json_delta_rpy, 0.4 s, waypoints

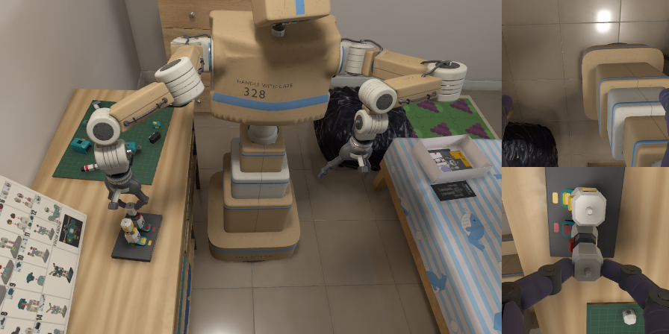R 433 -439 940, -1 -4 -100, -15 -99 4, 19, tips 0 -17 145, 0 19 146. L 346 221 967, 0 0 -100, 0 -100 0, 126, tips 0 75 146, 0 -74 147. Base. Camera 943 -171 1784, -61 9 -79, 6 100 7

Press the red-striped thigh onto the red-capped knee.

{"right": {"position": {"x": 1.7, "y": 1.3, "z": -4.2}, "rotation": {"roll": 0.1, "pitch": -0.3, "yaw": -0.2}, "grip": 0.04, "thumb": {"thumb_x": 0.0, "thumb_y": 39.1, "thumb_z": -26.0}, "index": {"index_x": 0.0, "index_y": -55.9, "index_z": -48.0}}, "left": {"position": {"x": -0.3, "y": -0.5, "z": 0.2}, "rotation": {"roll": 0.0, "pitch": 0.1, "yaw": 0.0}}}
